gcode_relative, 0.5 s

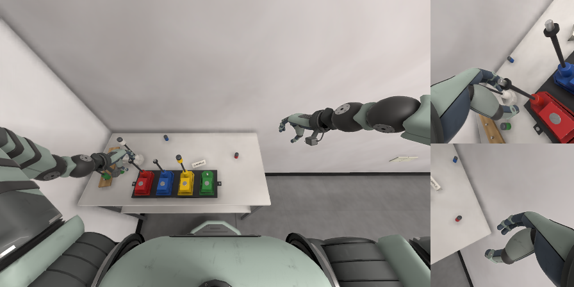R 450 -271 1131, 0 1 -100, 91 42 0, 43, tips 13 11 104, 20 67 106, 6 67 105, -8 34 55. L 409 384 975, -1 -6 -100, -100 9 0, 41, tips 13 -12 104, 20 -66 105, 5 -67 105, -8 -34 55. Base. Head 0 56. Camera 125 -1 1556, 56 0 -83, 0 -100 0

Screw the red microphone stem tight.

T1 G91 G1 X-0.2 Y0.8 Z0.3 A0.0 B0.0 C0.0 S43.7
T2 G91 G1 X-16.8 Y11.8 Z-28.0 A-13.4 B0.4 C27.7 S41.5
